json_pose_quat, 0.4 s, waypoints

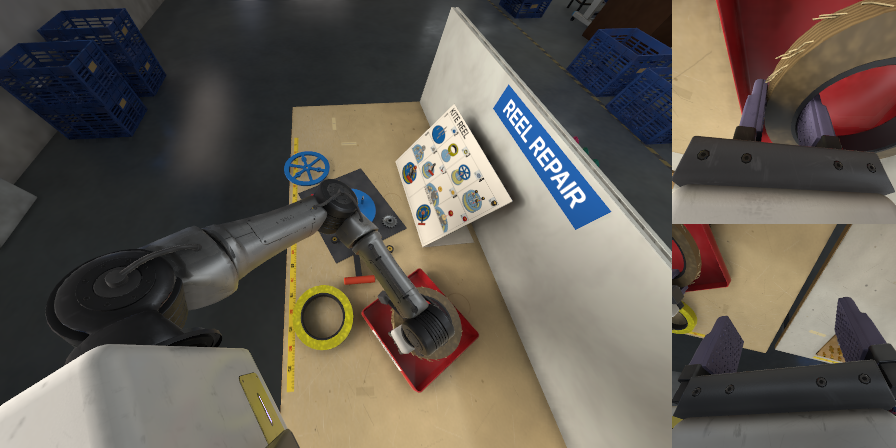R 400 -340 361, 0 0 -100, 0 -100 0, 94. L 368 -28 76, -1 0 -100, 99 -17 -1, 32. Head 52 60. Camera 200 52 741, 30 39 -87, 79 -61 0
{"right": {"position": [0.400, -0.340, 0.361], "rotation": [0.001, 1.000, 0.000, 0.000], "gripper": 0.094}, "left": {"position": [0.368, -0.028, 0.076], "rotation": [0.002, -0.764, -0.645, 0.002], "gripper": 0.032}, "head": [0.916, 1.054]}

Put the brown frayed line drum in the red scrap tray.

{"left": {"position": [0.368, -0.027, 0.056], "rotation": [0.000, -0.764, -0.645, 0.001], "gripper": 0.000}, "head": [0.913, 1.053]}
